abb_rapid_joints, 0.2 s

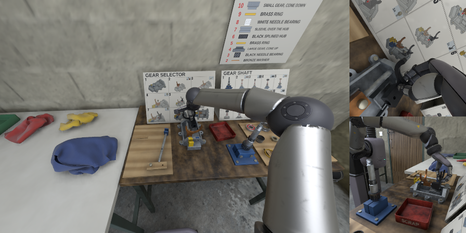R joints 129 25 40 85 -79 -53 45, 598 -135 85, -13 -20 -97, 99 3 -14, 2, tips 14 35 103, 18 50 103, 3 50 106, -11 58 102. Torso joints 659. Base. Camera 135 -8 519, 74 -6 -67, -7 -100 0
MoveAbsJ [129.4,25.0,40.5,84.8,-79.4,-52.9,44.9], vmax, fine, tool0;
g_MoveTo 2.2;
Set_thumb [13.9,34.9,103.5];
Set_index [17.8,49.7,103.0];
Set_middle [2.8,49.5,106.3];
Set_ring [-10.7,58.4,101.7];
Set_torso [658.9];
Set_base [0.0,0.0,0.0];

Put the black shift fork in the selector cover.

MoveAbsJ [130.5,25.8,39.3,87.7,-82.2,-50.3,48.0], vmax, fine, tool0;
g_MoveTo 0.0;
Set_thumb [14.7,48.3,97.6];
Set_index [17.4,42.4,100.1];
Set_middle [3.3,43.7,103.7];
Set_ring [-10.7,58.3,101.7];
Set_base [-0.1,0.1,0.0];
